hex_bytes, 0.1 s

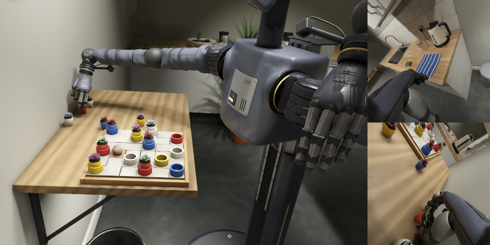R -429 505 1192, -26 97 0, 17 4 -98, 42, tips 15 18 125, 24 75 125, 6 74 126, -10 40 66, -22 39 60. L 231 220 403, 0 100 0, 63 0 78, 96, tips 15 12 123, 21 -106 124, 4 -106 125, -13 -107 122, -28 -104 102. Camera 1410, 3 43 90, 100 -6 0

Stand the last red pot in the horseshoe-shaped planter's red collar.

802806814800800800A648018168008007EF8008007EC800800800800800800800800800800800800800000800800800800800800800800800800800800800800800
